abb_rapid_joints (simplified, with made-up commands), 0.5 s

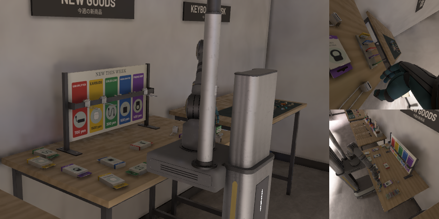R joints 67 31 5 109 -93 22 95, 241 -470 111, -20 -14 -97, 23 -97 10, 29, tips 12 19 104, 18 60 105, 3 60 105. Torso joints 575. Base. Camera -682 1275 622, 57 -79 -22, -81 -59 3
MoveAbsJ [66.8,31.1,5.4,109.3,-93.0,22.3,94.6], v10, fine, tool0;
g_MoveTo 28.7;
Set_thumb [12.3,18.8,104.4];
Set_index [18.1,59.9,105.5];
Set_middle [3.4,60.3,105.2];
Set_torso [574.7];
Set_base [0.0,0.0,0.0];

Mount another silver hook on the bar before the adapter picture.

MoveAbsJ [65.4,43.3,2.6,100.0,-97.0,24.8,101.6], v150, fine, tool0;
g_MoveTo 28.8;
Set_thumb [12.4,18.6,104.5];
Set_index [18.1,60.0,105.4];
Set_middle [3.4,59.7,105.2];
